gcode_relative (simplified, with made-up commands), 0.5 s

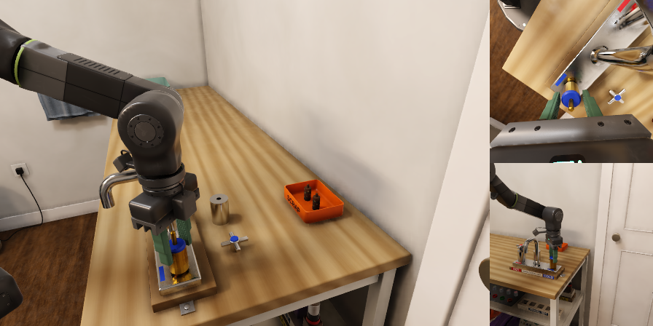R 303 -503 907, 1 0 -100, 100 10 1, 43. Camera 22 -834 1262, 76 49 -44, 52 -85 -5

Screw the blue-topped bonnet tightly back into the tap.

G91 G1 X0.2 Y-0.1 Z0.0 A0.1 B-0.1 C60.6 S42.8
